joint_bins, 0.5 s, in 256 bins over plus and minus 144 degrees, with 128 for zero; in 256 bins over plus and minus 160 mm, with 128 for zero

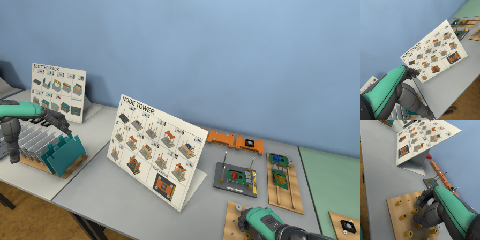R joints 26 75 -71 134 7 -42 61, 324 -172 51, 7 2 -100, 90 43 7, 23, tips 15 28 125, 23 66 125, 6 66 125, -10 40 66, -22 39 59. L joints 56 108 -51 122 109 -52 -14, 383 372 315, 0 0 -100, -88 47 0, 96, tips 15 12 123, 21 -106 124, 4 -106 125, -13 -107 122, -28 -104 102. Torso joints 338. Base. Head 5 34. Camera 107 8 610, 80 7 -59, 9 -100 0

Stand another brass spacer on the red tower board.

127 127 128 126 128 129 128 60 128 128 128 128 128 128 128 128 128 128 128 128 128 128 128 128 128 128 128 128 128 128 255 128 128 128 128 128 128 128 128 128 128 128 128 128 128 128 128 128 128 128 128 128
